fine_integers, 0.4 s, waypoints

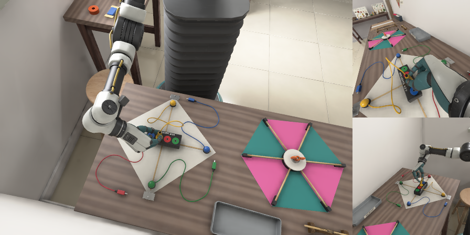R 496 -190 70, -41 57 -71, 83 56 -3, 2, tips 15 35 124, 16 59 125, 7 45 66, -10 42 58, -22 41 53. Base. Camera 795 -160 785, -46 5 -89, 4 100 4
49629,-18969,7045,-11401,-21172,-4320,209,1496,3461,12446,1594,5880,12506,668,4459,6597,-997,4218,5830,-2172,4109,5287,0,0,0

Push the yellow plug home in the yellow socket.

49644,-19098,7006,-10729,-19795,-4830,0,1529,4034,12267,1628,5366,12374,665,4456,6604,-1004,4224,5847,-2161,4104,5259,-13,15,0
